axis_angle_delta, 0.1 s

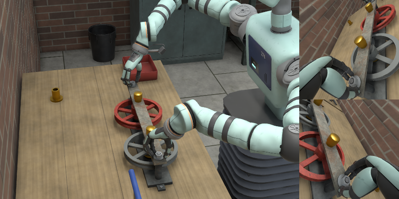R 514 -222 110, -2 0 -100, 85 53 -1, 26, tips 13 20 104, 18 58 105, 3 59 105. L 512 223 111, -1 1 -100, -76 64 2, 27, tips 12 -19 104, 18 -59 106, 3 -59 105. Base. Camera 760 1247 970, -18 -83 -53, -98 21 0

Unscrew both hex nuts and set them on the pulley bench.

right position: 0.1 0.0 0.0; rotation: 0.00 -0.02 -1.00 25.5; gripper: 2.6; thumb: 0.0 -0.1 0.0; index: 0.0 -0.1 0.0; middle: 0.0 -0.1 0.0
left position: 0.1 0.0 0.0; rotation: -0.02 -0.01 -1.00 25.0; thumb: 0.0 0.1 0.0; index: 0.0 0.0 0.0; middle: 0.0 0.0 0.0
base: 0.0 0.0 0.0
